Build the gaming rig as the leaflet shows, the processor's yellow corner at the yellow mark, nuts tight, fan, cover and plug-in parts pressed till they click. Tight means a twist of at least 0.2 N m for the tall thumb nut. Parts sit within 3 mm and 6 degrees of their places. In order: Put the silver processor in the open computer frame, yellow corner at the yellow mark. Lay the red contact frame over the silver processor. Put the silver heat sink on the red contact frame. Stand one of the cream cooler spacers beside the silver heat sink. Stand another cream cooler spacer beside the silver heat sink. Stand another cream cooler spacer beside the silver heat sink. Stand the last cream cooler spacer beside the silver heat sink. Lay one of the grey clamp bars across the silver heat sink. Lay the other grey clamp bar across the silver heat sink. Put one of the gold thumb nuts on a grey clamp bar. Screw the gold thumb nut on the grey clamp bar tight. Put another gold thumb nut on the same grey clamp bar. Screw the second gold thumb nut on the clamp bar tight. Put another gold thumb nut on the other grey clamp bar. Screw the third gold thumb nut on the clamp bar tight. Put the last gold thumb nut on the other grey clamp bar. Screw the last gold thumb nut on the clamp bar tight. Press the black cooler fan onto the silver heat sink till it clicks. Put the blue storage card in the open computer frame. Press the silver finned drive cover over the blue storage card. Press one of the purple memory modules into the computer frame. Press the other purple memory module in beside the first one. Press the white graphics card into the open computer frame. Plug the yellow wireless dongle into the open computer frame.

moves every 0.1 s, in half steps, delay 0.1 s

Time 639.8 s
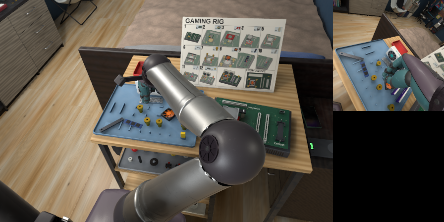C547 R468653406492600495469502595000t515542624i524551625m506551625r490542560l478540555e518583303

R449542501487488506500e478488553
R445544498486488504500e472486554
R442546498486488504500e469486556
R441548496486488504500e462484556
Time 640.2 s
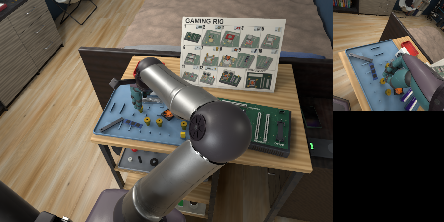C547 R459660406490599486462509592000t515542624i524551625m506551625r490542560l478540555e515581312

R441548496486488504500e457484557
R441546496488488503500e451484554
R441542496491488501500e444484550
R442538493493488500500e441482545
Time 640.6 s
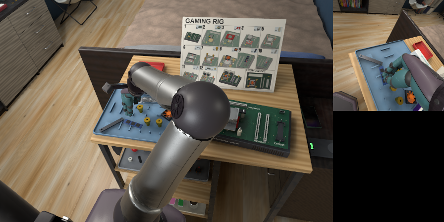C547 R449669406489597478455515588000t515542624i524551625m506551625r490542560l478540555e508578322

R445534494495490499500e435482540
R446530496496492500500e432482534
R450526498499492498500e431484528
R452518501502494499500e430484519
